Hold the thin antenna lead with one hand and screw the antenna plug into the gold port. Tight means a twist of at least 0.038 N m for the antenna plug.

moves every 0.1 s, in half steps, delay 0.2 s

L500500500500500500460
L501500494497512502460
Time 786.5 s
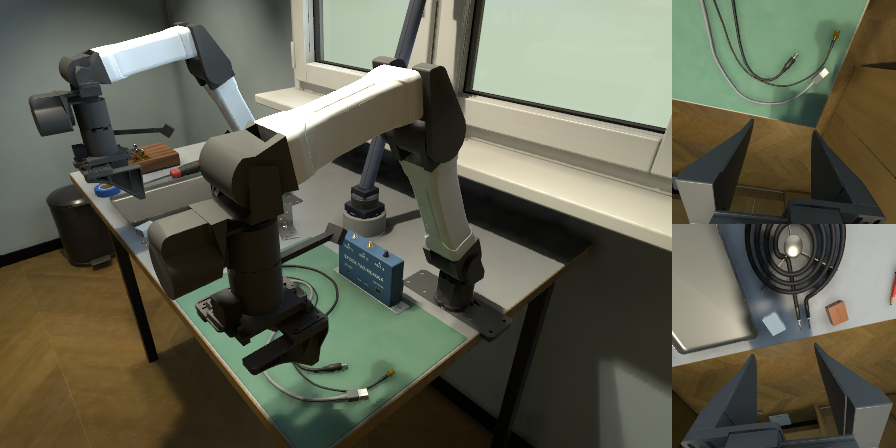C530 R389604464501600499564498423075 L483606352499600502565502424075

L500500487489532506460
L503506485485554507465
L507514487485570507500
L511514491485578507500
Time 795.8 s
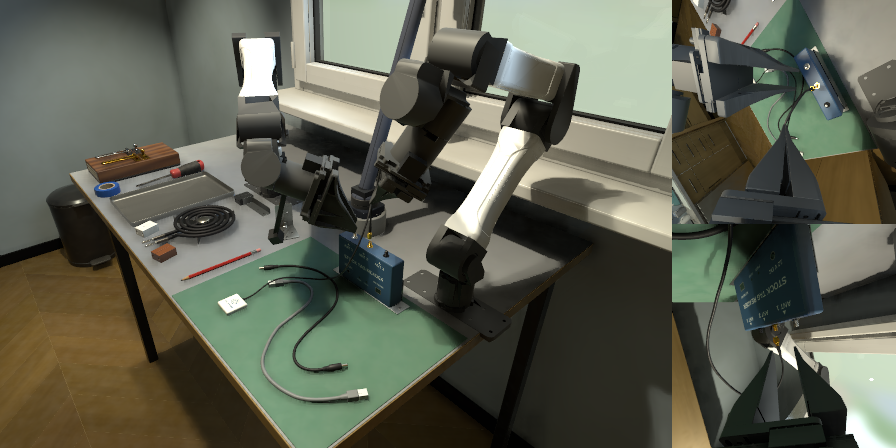C530 R506597416594534497503500600026 L510580404449586506585551487000

hold
hold
hold
R512520496504496505500
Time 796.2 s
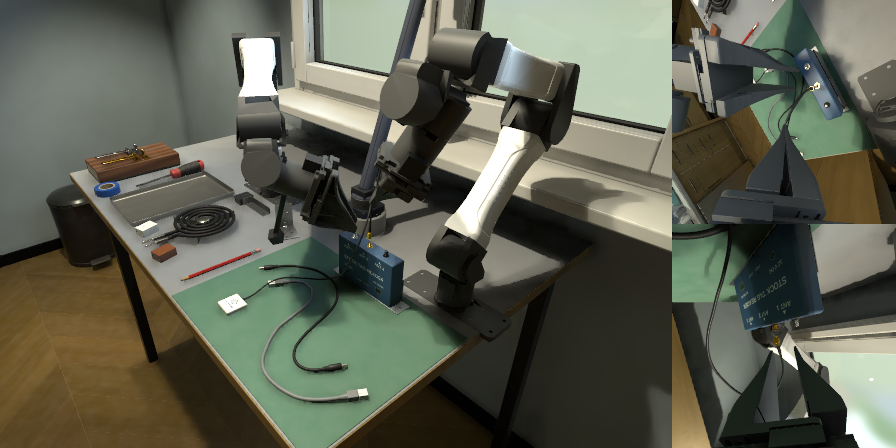C530 R506597416594534497503500600026 L510580404449586506585551487000

R515532491503494510500
R528540484501494514500 L496506495
R535546480502494516500
R538546483
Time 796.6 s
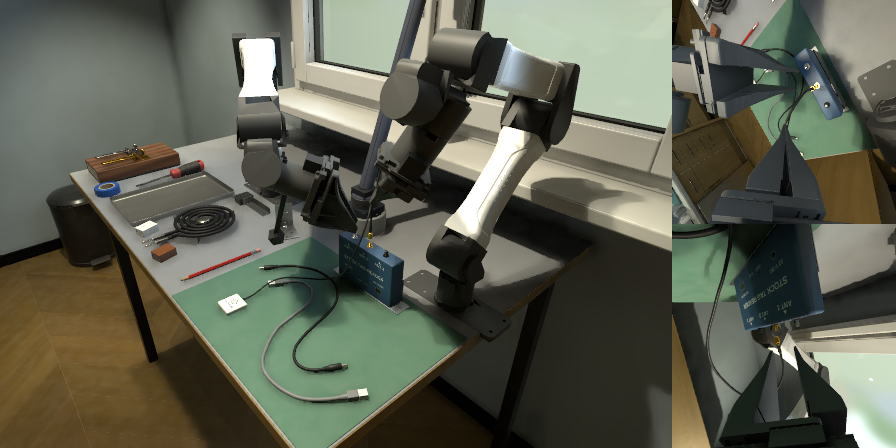C530 R507598415594535498502500600026 L510580404449586506585551487000

R536542487506498508500
R525536490
R517526489
hold
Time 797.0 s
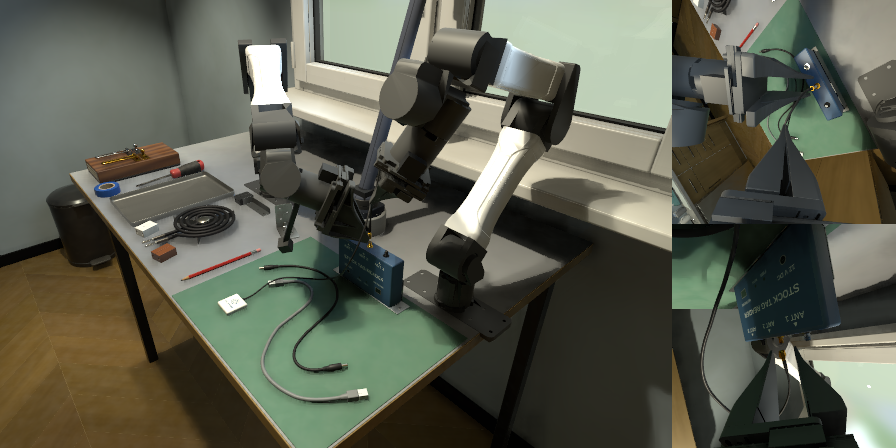C530 R512602414592539501499499600026 L510580404449586506585551487000

hold
hold
hold
R505496491499500496500
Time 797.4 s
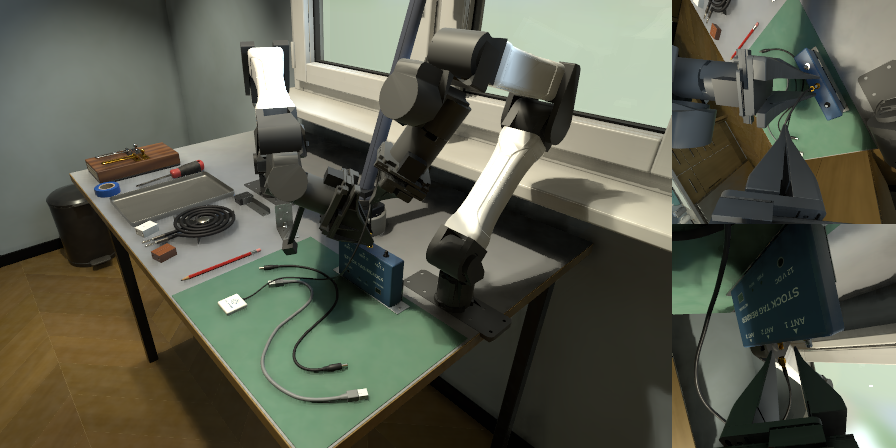C530 R513603414592539501499498600026 L510580404449586506585551487000

R507478489499500488500
R506472488497500487500
R507470487496500485500
R506472488496500488500
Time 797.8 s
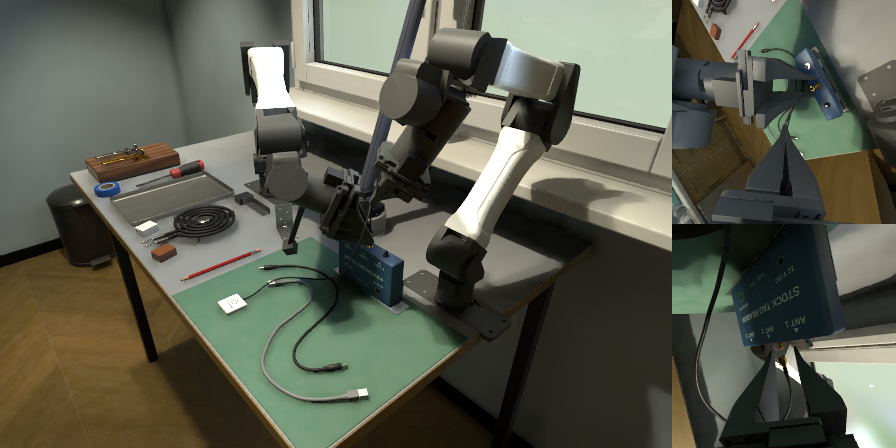C530 R513602414593538501500498600026 L510580404449586506585551487000

hold
hold
hold
R503484490495500494482
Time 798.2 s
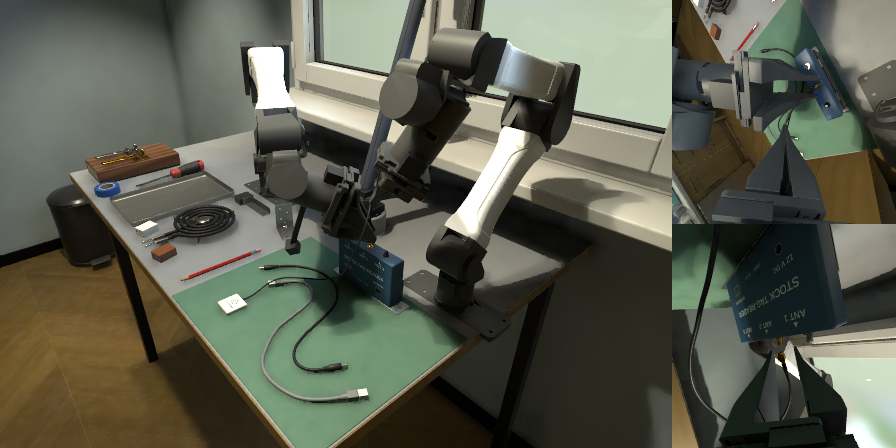C530 R514601413594535501500498600026 L510580404449586506585551487000

hold
hold
R501484492496500495497
hold
hold
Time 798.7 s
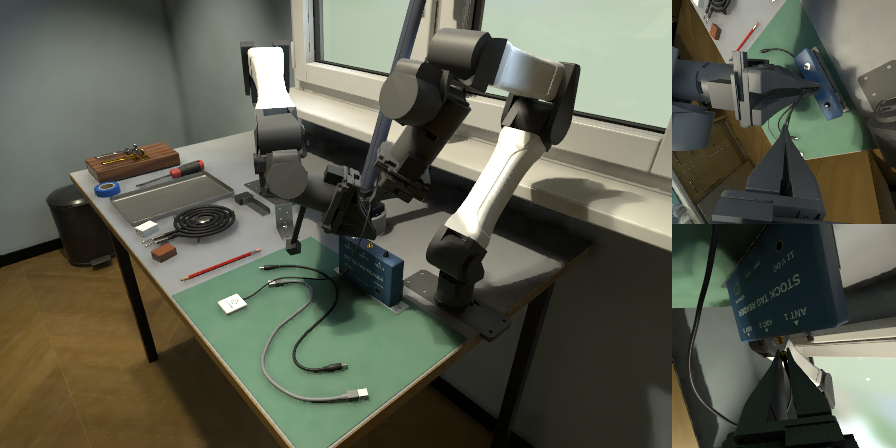C530 R514600413594534501499498600008 L510580404449586506585551487000

R506500495498498494500 L496506495496500505500
R510512500498494494500 L492506496495504509500
R512516499498492494500 L495510496
R512520499497492492500 L495512496
R509522498 L496514498
R508522497 L496512498
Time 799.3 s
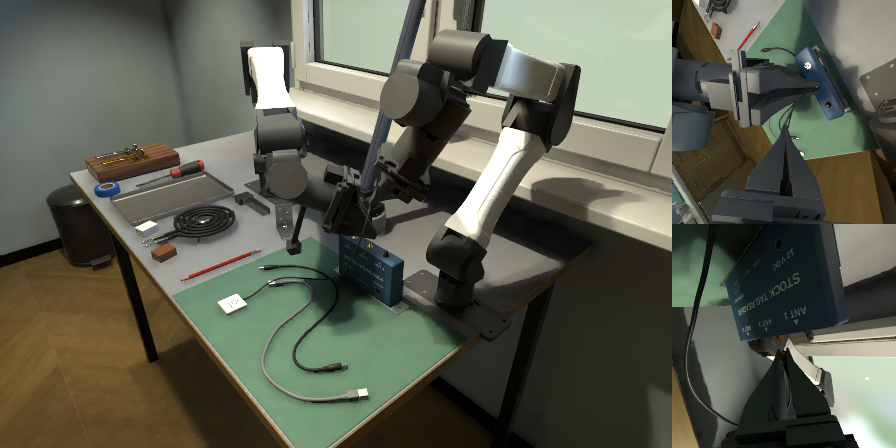C530 R514600413594534502498499600008 L509581404448585505584552487000

R506520498 L497510500
hold
R505520496499496496500
hold
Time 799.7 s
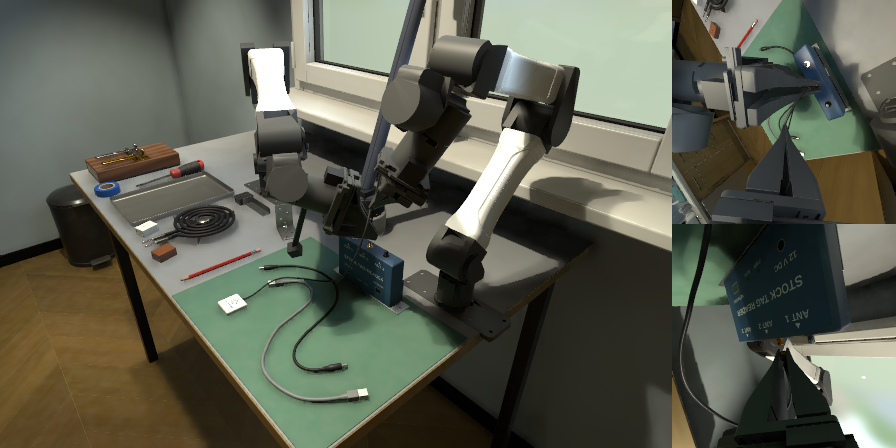C530 R515601414594533503497499600008 L509582403448585504584553486000

hold
R506524498504498499500
R504528499506500501500
R504532499508500501500
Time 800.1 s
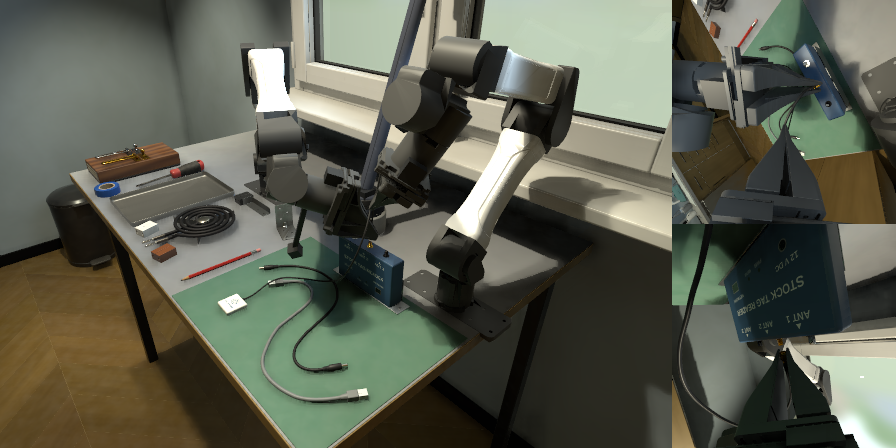C530 R515601413595532503497500600008 L509582403447585504584553486000

R503538498510500503500
R503544498
R503546498511500501500
R503540498510500503500
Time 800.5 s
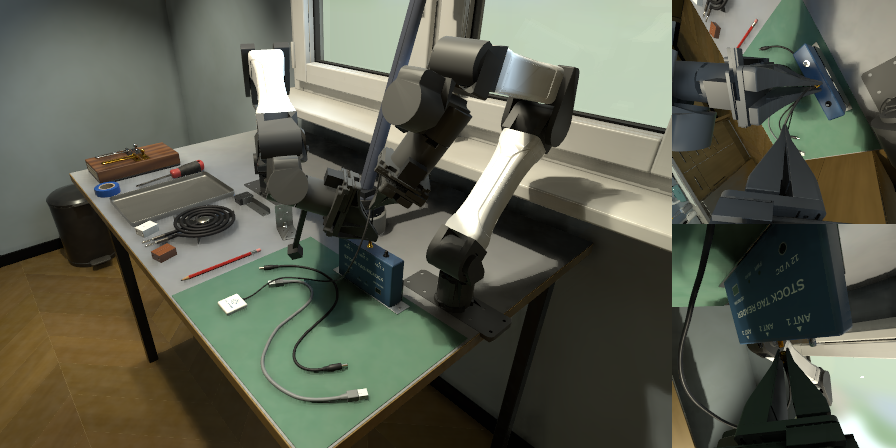C530 R515602414594533504496498600008 L509582403447585504584553486000

hold
hold
hold
hold
hold
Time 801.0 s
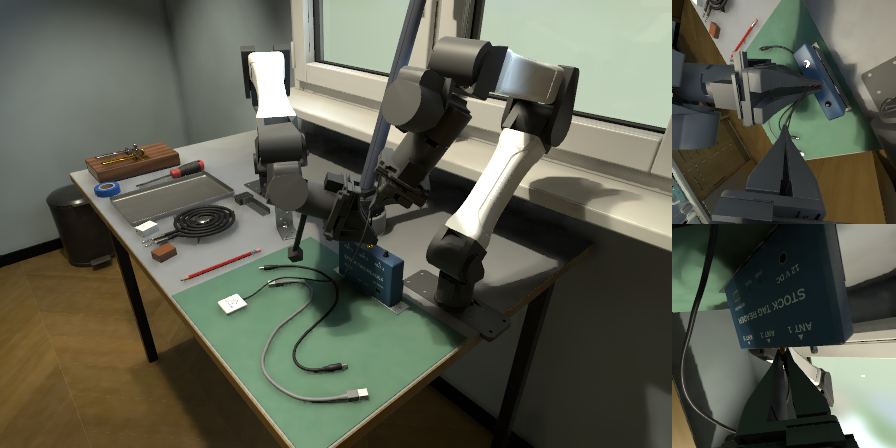C530 R515603414595532504496497600008 L510583403447585504584553486000

hold
hold
hold
hold
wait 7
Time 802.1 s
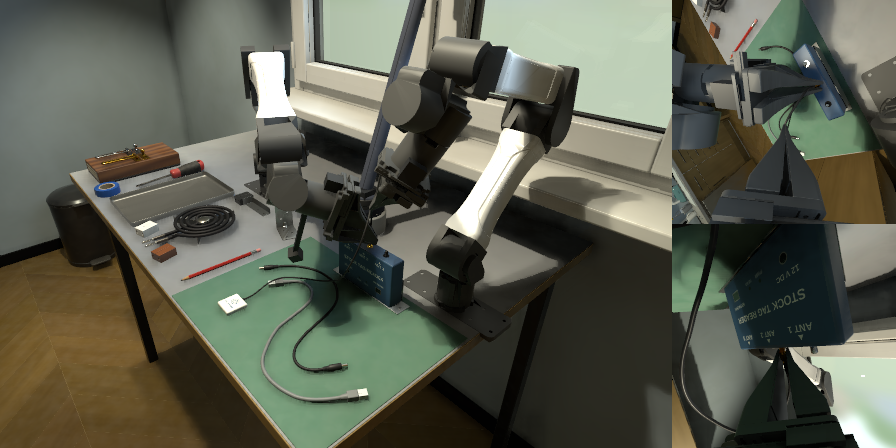C530 R515603414595532504496497600008 L510583403447585504584553486000

hold
R502532493507504502500
R505504474498520501500
R507474454489538499500
R507462444485558497500
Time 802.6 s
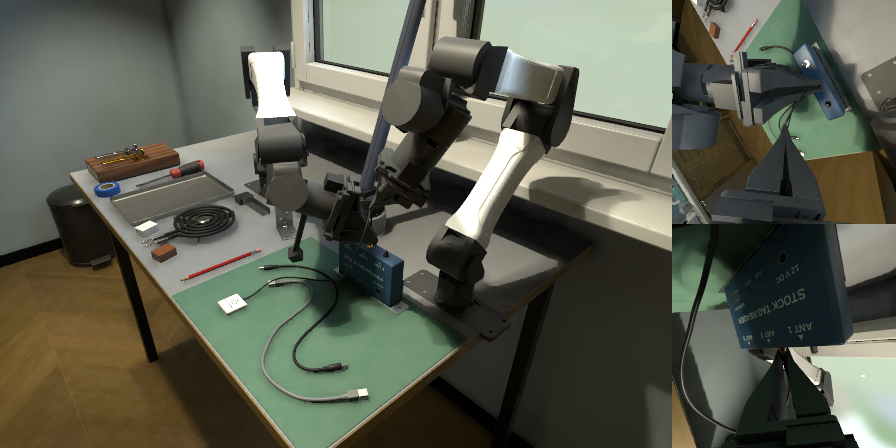C530 R515603413595532504497496600008 L510583403447585504584553486000

R503458439482576496500
R498458438485594494500
R490458442487606490500
R484464447491614489500
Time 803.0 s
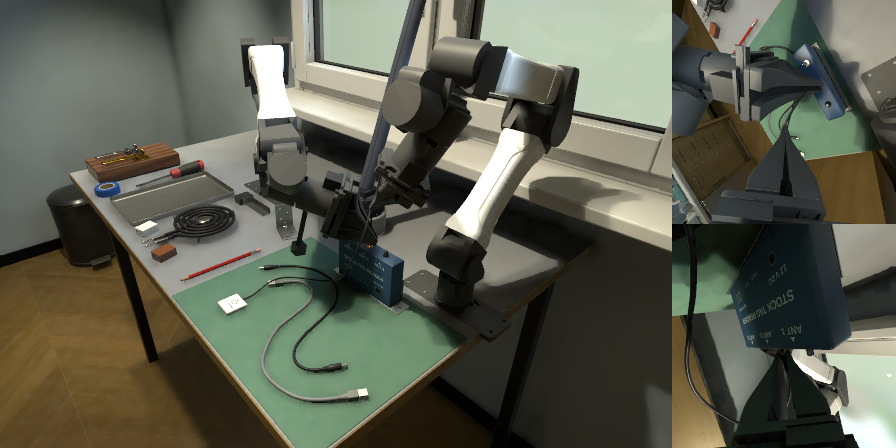C530 R515603413594532486516495599008 L510583403447585504584553486000

R476470453493618488500
R470476458494620489500
R465480464494620489500
R459484471495620491500
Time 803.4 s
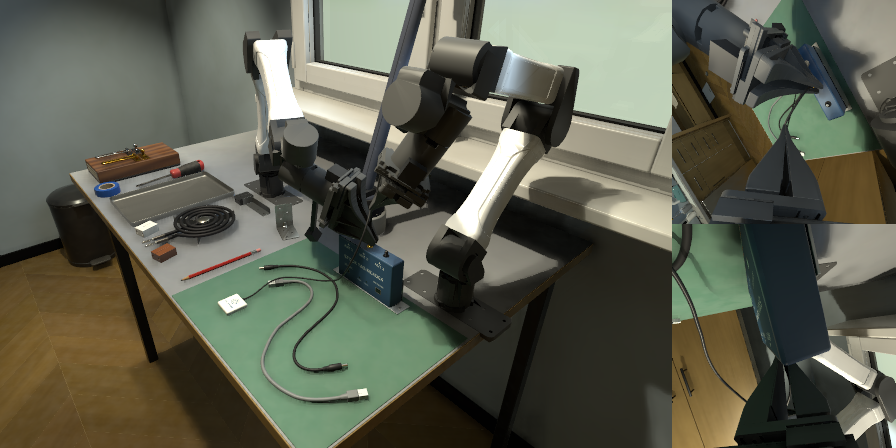C530 R514603411579532448556495583008 L510583403447585504584553486000

R454490477497618492500
R454508483500618497500
R453526488504616502500
R452532497506616505500
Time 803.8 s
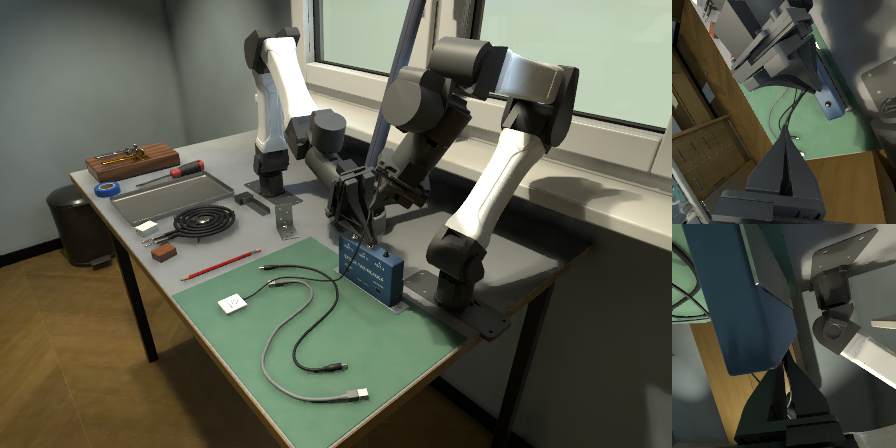C530 R513603410543533416590494544008 L510583403447585504584553486000

R451536505506614508500
R451536512507610509500
R455536517505604509500
R464534518505592509500
